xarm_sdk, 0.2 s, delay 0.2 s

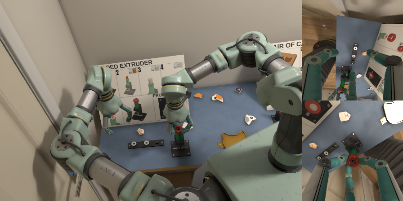R 474 38 157, 2 1 -100, -100 0 -2, 26, tips 0 -22 147, 12 18 144, -19 -3 145. L 595 244 208, 0 -1 -100, 97 25 0, 79, tips 0 48 147, 41 -24 147, -41 -24 147. Base. Camera -168 318 1079, 66 -20 -73, -43 -89 -14
right.set_servo_cartesian([473.6, 38.4, 156.7, -179.1, 0.3, -90.0])
right.set_gripper_position(154)
right.move_thumb(0.0, -21.6, 147.5)
right.move_index(12.3, 18.1, 143.9)
right.move_middle(-18.8, -2.9, 144.8)
left.set_servo_cartesian([595.5, 243.7, 208.1, -180.0, 0.3, 104.3])
left.set_gripper_position(475)
left.move_thumb(0.0, 47.8, 146.8)
left.move_index(41.4, -24.0, 146.7)
left.move_middle(-41.1, -24.0, 146.6)
base.move(0.0, 0.0, 0.0)

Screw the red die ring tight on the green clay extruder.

right.set_servo_cartesian([468.5, 30.8, 156.6, -179.6, -0.8, -126.3])
right.set_gripper_position(64)
right.move_thumb(0.0, 9.0, 130.2)
right.move_index(-7.5, -4.1, 126.7)
right.move_middle(15.3, -9.1, 123.9)
left.set_servo_cartesian([594.8, 242.8, 208.9, -180.1, 0.3, 104.3])
left.set_gripper_position(474)
left.move_thumb(0.0, 48.2, 146.7)
left.move_index(41.3, -24.1, 146.7)
left.move_middle(-41.4, -24.2, 146.6)
base.move(-0.1, -0.1, 0.0)
